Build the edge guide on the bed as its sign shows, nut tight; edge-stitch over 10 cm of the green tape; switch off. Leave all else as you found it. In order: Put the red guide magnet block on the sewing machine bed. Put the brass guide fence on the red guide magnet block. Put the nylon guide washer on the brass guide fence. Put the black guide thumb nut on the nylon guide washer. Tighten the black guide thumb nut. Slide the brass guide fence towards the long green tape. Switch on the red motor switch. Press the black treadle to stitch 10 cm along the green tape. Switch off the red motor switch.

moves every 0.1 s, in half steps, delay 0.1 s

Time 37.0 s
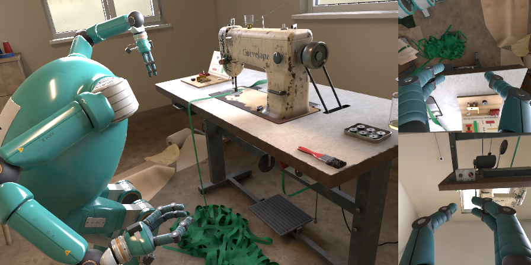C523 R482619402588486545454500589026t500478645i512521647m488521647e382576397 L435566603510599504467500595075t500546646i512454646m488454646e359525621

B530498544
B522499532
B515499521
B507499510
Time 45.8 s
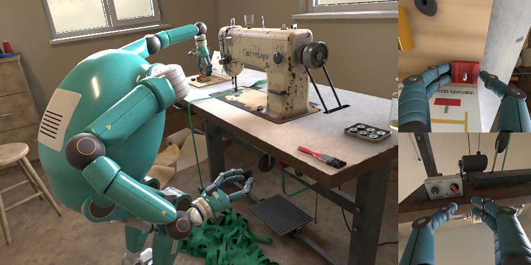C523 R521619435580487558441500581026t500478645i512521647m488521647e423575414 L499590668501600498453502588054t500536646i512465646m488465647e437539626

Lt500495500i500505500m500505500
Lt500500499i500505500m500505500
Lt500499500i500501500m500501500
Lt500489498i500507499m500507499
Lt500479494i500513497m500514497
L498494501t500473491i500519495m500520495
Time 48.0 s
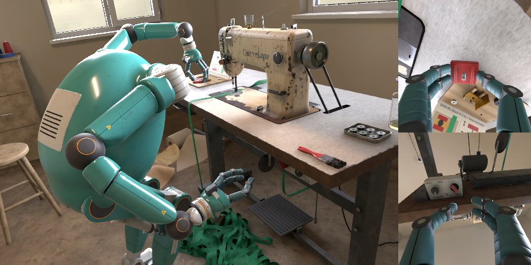C523 R521619435580487558441500581026t500478645i512521647m488521647e423576414 L491584606517598505413513548044t500530645i512469646m488469647e412525634

L511520366495458491500
L533512368492454493500
L548504371490450494500e610480425
L558500373491448496500e609478410
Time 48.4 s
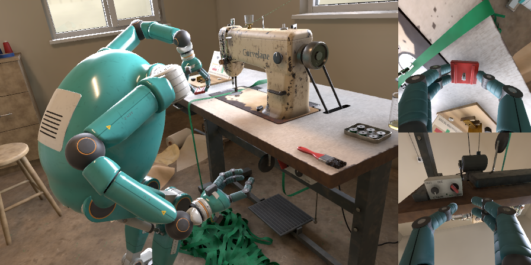C523 R521619435580487558441500581026t500478645i512521647m488521647e423576414 L493589577521597509404519519044t500530645i512469646m488469647e429521625

L562500376491450496500e601486400
L563500377489452497500e591496397
L564500393488456499500e576504400
L569502417490462503500e563514409
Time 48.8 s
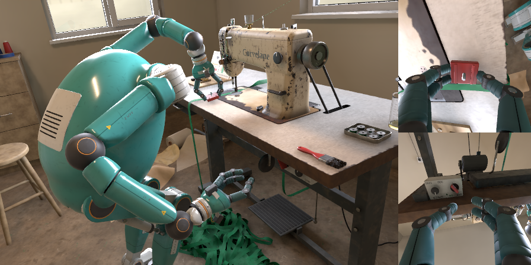C523 R521620435580487558441500581026t500478645i512521647m488521647e423576414 L505589550520598510404521482044t500530645i512469646m488469647e451518604

L573506442490470507500e552528423
L576506460489480510500e545536434
L567504477490486512500e534534444
L547504487493490508500
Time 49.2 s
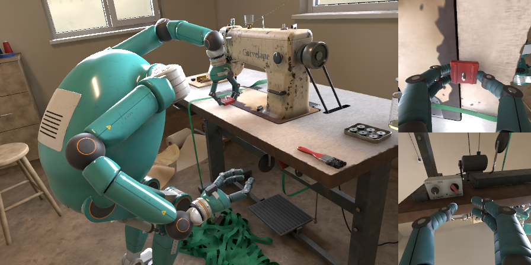C523 R521619435580487558441500581026t500478645i512521647m488521647e423576414 L520590536512599507410514459044t500530645i512469646m488469647e463523586

L526502493496494505500
L511498499
hold
hold
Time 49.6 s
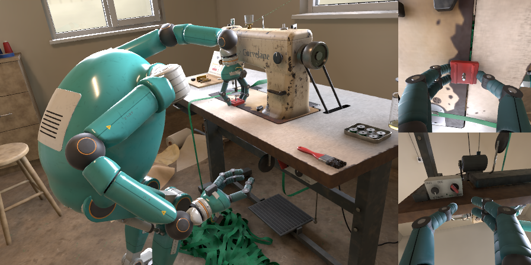C523 R521619435580487558441500581026t500478645i512521647m488521647e423576414 L527591534506600504411507454044t500530645i512469646m488469647e467527580

hold
L502502499
L502504499
L502508499
L502510499
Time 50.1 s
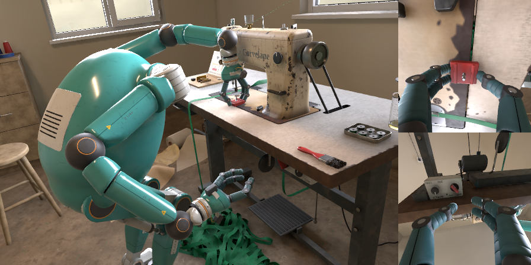C523 R521619435580487558441500581026t500478645i512521647m488521647e423576414 L527591534507600504411508454044t500530645i512469646m488469647e467527580

L502510499
L500498500
hold
hold
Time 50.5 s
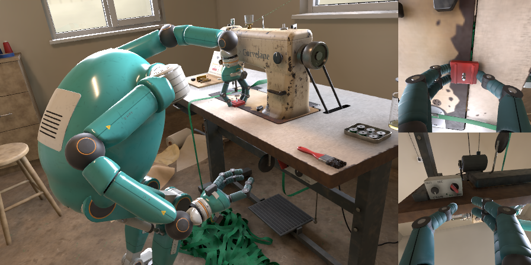C523 R521619435580487558441500581026t500478645i512521647m488521647e423576414 L527592534506600504411507454044t500530645i512469646m488469647e467528580

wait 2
L500500500
Lt500483495i500515497m500515496
L500498500t500495499i500504499m500505499
L500496500t500501500i500499500m500499500
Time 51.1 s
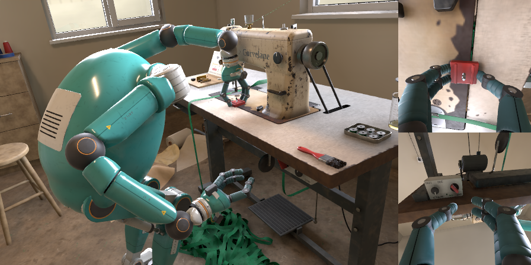C523 R521619435580487558441500581026t500478645i512521647m488521647e423576414 L527592534507600504411508454044t500530645i512469646m488469647e467528580

Lt500502500i500498500m500498500
Lt500503500i500497500m500496500
L500498500t500504500i500496500m500496500
L500498500t500513500i500487500m500488500
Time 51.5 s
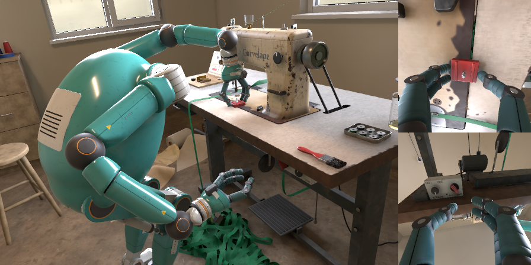C523 R521619435580487558441500581026t500478645i512521647m488521647e423576414 L527591534507600504411508454050t500533645i512466646m488466647e467528580

L499490498501500497500t500516500i500486500m500486500
L495478498502502495500t500513500
L487462500503504494500
L475454504507508492500
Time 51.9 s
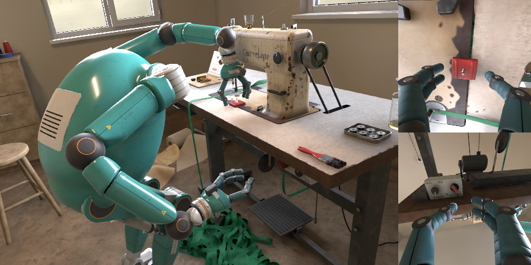C523 R521619435580487558441500581026t500478645i512521647m488521647e423576414 L527588533509599505411511455078t500548645i512453647m488453647e466526580

L447460514508518489500
L421472530511530490500e456470577
L408486557511540494500e450490596
L410494578511548499500e441500603
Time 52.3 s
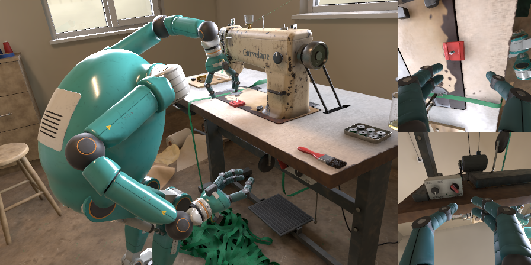C523 R521619435580486558441500581026t500478645i512521647m488521647e423576414 L516581537517598509407519468080t500549645i512452646m488452647e460518590

L422498601511550503500e426504608
L435498617510550506500e416512607
L441498625508548507500e408518600
L445498628509548509500e400520590
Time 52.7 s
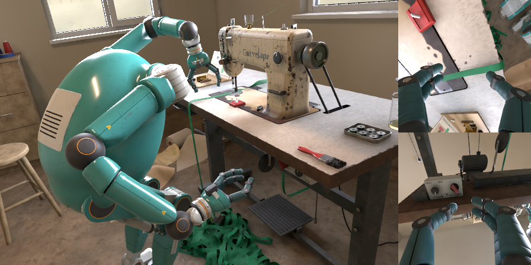C523 R521619435580486558441500581026t500478645i512521647m488521647e423576414 L498579561521597509402520509080t500549645i512452646m488452647e444519613

L451498627509550509500e398526578
L463498628509552509500e405526560
L483498633507554510500
L502498634508554512500
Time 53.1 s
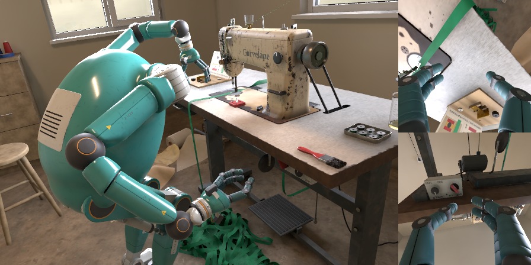C523 R521619435580486558441500581026t500478645i512521647m488521647e423576414 L489579588519598507412514545080t500549645i512452646m488452647e423524630

L515500634506556512500
L523500635506558512500
L523500630506558512500e502514504
L521500618506552512500e512500496
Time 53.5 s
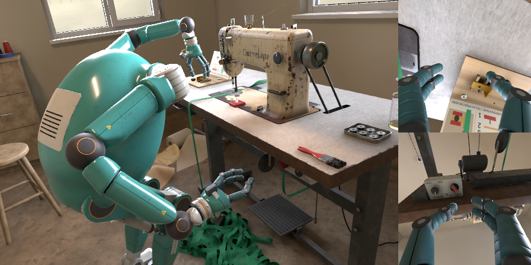C523 R521619435580487558441500581026t500478645i512521647m488521647e423576414 L493579617513599504436505577081t500549645i512452646m488452647e414531635

L516500587505540509500e517494493
L511500555505526504500
L507500526503512501500
hold
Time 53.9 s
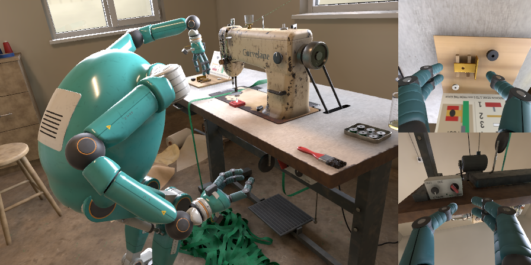C523 R521619435580487558441500581026t500478645i512521647m488521647e423576414 L496579633508600503458501591081t500549645i512452646m488452647e416531635

hold
hold
hold
L502512499t500494500i500505500m500505500
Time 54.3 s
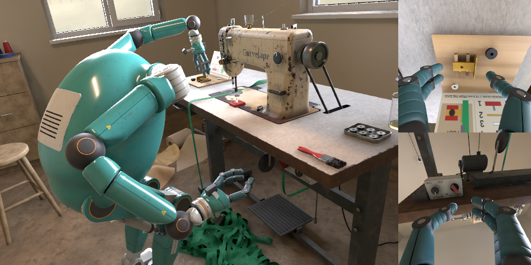C523 R521619435580487558441500581026t500478645i512521647m488521647e423576414 L496579634508600503458500591081t500549645i512452646m488452647e417531635

L506526499501498502500
L506536499t500494500i500505500
L506534499502498499500i500505500m500505500
L503528501502498499500t500496500i500505500m500505500
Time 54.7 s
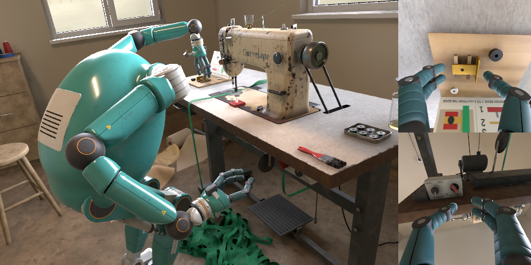C523 R521620435580487558441500581026t500478645i512521647m488521647e423576414 L497584633507600504457500590070t500544645i512457646m488456647e418533635

L500522500t500496500i500505500m500505500
L500514500t500495500i500505500m500505500
L500508500t500495500i500505500m500505500
L500504500t500495500i500505500m500505500
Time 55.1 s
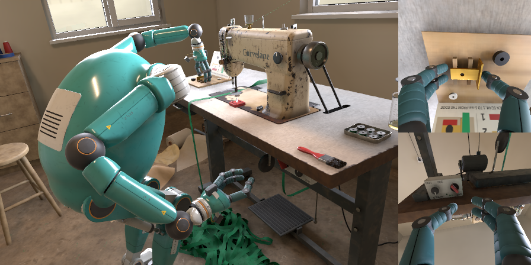C523 R521619435580487558441500581026t500478645i512521647m488521647e423576414 L497589633508600505456499590060t500539645i512462646m488462647e418535635

Lt500495500i500505500m500505500
Lt500495500i500505500m500505500
Lt500501500i500500501m500505500
Lt500498500i500501500m500502500
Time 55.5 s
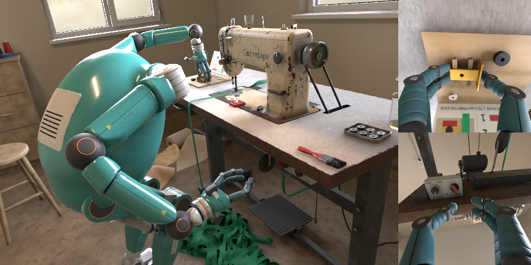C523 R521619435580487558441500581026t500478645i512521647m488521647e423576414 L497589633508600505456499590052t500535646i512466647m488466647e418536636

Lt500493499i500505499m500505499
L500494500t500486497i500509498m500508498
L500488500t500485497i500510498m500510498
L500480496t500485497i500511498m500510498
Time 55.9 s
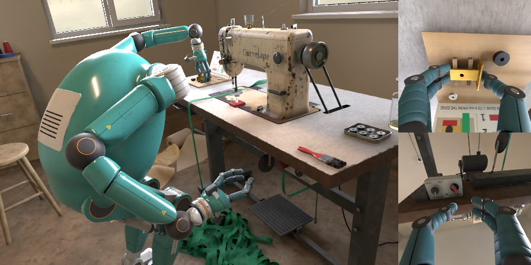C523 R521619435580487558441500581026t500478645i512521647m488521647e423576414 L497588633508600504456499590051t500534645i512467647m488467647e418536635

L496476484m500511498
L492480450503500496500
L486490417503498492500e487482500
L480500384504498491500e487484500
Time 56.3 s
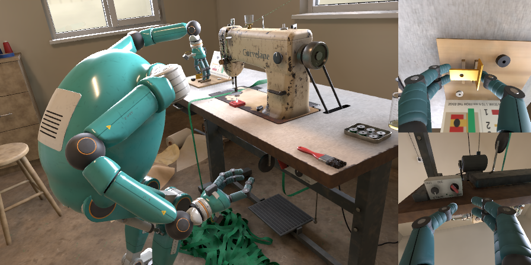C523 R521619435580487558441500581026t500478645i512521647m488521647e423576414 L496584626510599506456499590050t500534645i512467646m488467647e417534635

L476508363504500491500e502482495
L477510352503500489500
L484510353503500489500
L504504356503500492500
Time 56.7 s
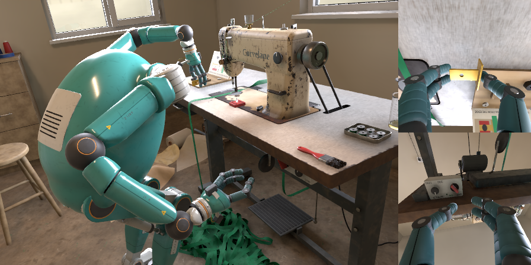C523 R521619435580487558441500581026t500478645i512521647m488521647e423576414 L491586597517598510455499589050t500534645i512467646m488467647e417530634

L524498359e596480446
L544494360499498498500e610476425
L559492366e608478412
L566490367
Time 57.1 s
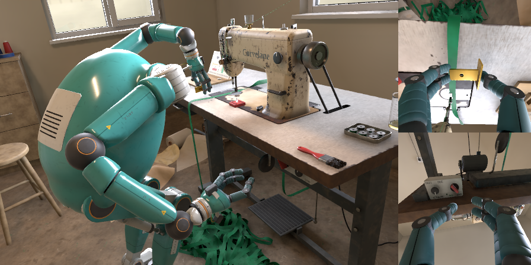C523 R521619435580487558441500581026t500478645i512521647m488521647e423576414 L497585567520597511455499589050t500534645i512467646m488467647e436526623

L564490372498500501500
L567494391497500504500
L575496414495500507500
L579502443492500511500e550518418
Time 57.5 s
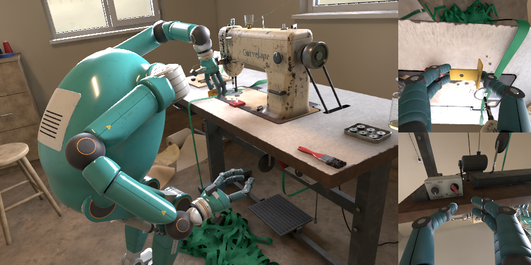C523 R521620435580487558441500581026t500478645i512521647m488521647e423576414 L511584542517598510454499589050t500534645i512467646m488467647e457524600

L577506467491500514500e539522428
L561506482494500510500e528522445
L540504490497500506500e519514459
L519500497
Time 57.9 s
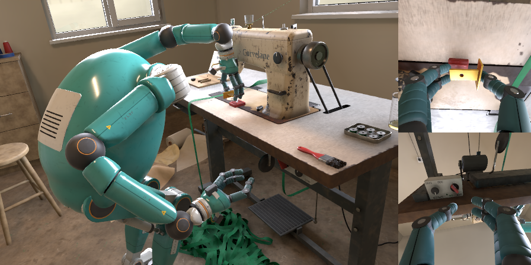C523 R521620435580487558441500581026t500478645i512521647m488521647e423576414 L524585535509599505454499589050t500534645i512467646m488467647e466529584

hold
L501500502499500498500
L500500500
hold
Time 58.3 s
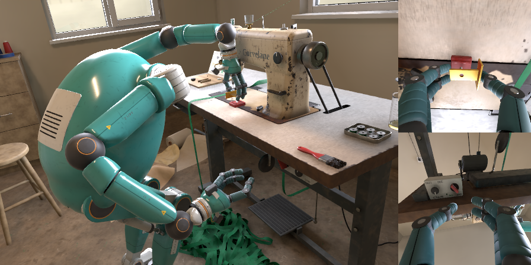C523 R521619435580487558441500581026t500478645i512521647m488521647e423576414 L527585534508600504454500589050t500534645i512467646m488467647e467530582

L502502499
L502504499500502500500
L502508499
L499510498
L499510498
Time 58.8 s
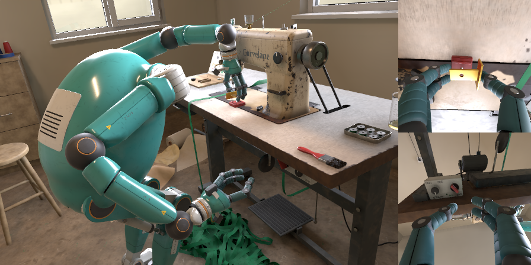C523 R521619435580487558441500581026t500478645i512521647m488521647e423576414 L527586534508600504455500589050t500534645i512467646m488467647e467530582

L500510500
L500512500
L500512500
L500510500
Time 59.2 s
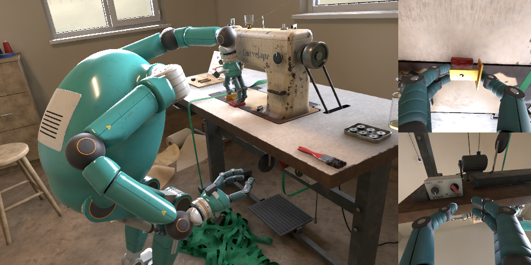C523 R521619435580487558441500581026t500478645i512521647m488521647e423576414 L527588534508600504455500589050t500534645i512467646m488467647e467532582

L500510500
L500510500
L500510500
hold
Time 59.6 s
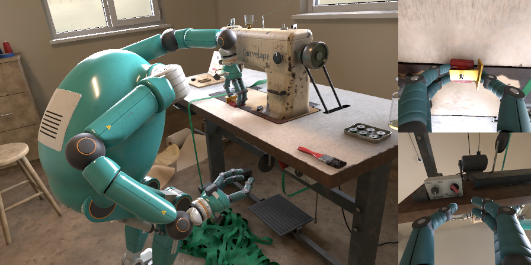C523 R521619435580487558441500581026t500478645i512521647m488521647e423576414 L527591534508600504455500589050t500534645i512467646m488467647e467533582

L500500500
hold
hold
hold
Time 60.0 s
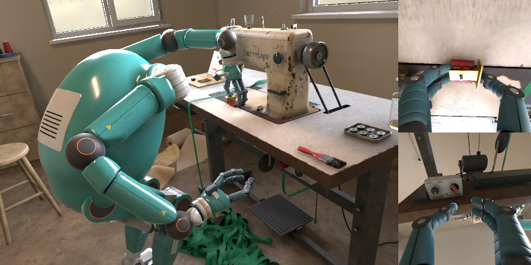C523 R521619435580487558441500581026t500478645i512521647m488521647e423576414 L527591534508600504455500589049t500533645i512467646m488467647e468533582

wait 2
L499500503
L502500504
L505498504501502502500
L504500503
hold
L502502504
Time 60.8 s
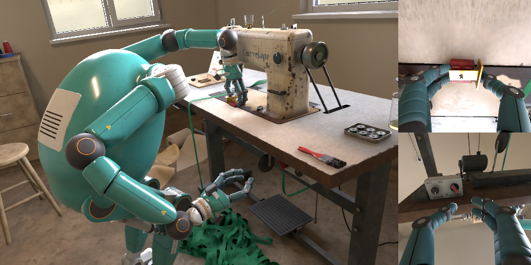C523 R521619435580487558441500581026t500478645i512521647m488521647e423576414 L527591534507600504456499590049t500533645i512467646m488467647e468533582

hold
hold
L497500499502498499500
L492500497
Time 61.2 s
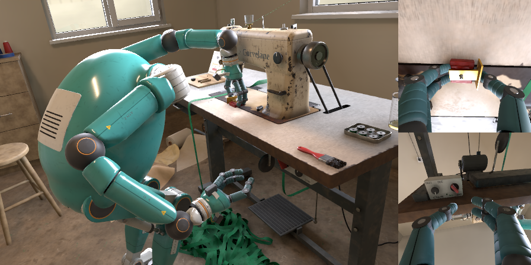C523 R521619435580487558441500581026t500478645i512521647m488521647e423576414 L527591534507600504456499590049t500533645i512467646m488467647e468533582

hold
L495502498500500500500
hold
L496502500500500500500
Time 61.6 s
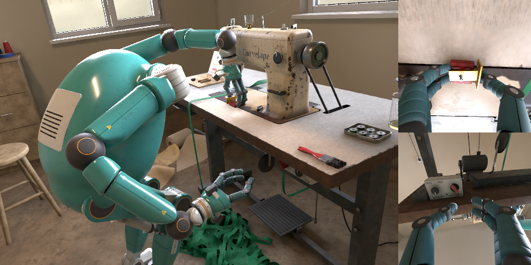C523 R521620435580487558441500581026t500478645i512521647m488521647e423576414 L527591534508600505455499589049t500533645i512467646m488466647e468533582

hold
hold
L496502500502510499500
L496502502504516495500
L496502502504512491500
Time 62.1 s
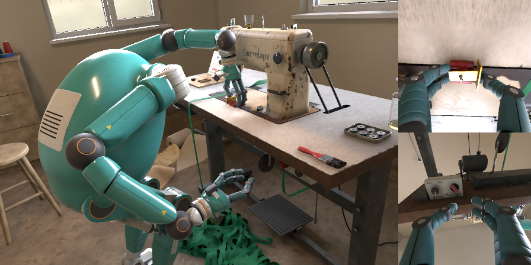C523 R521620435580487558441500581026t500478645i512521647m488521647e423576414 L527591534509599505457499590049t500533645i512467646m488466647e467533583

L496504500503506489500
L496506500503502492500
L496506500504502495500
hold
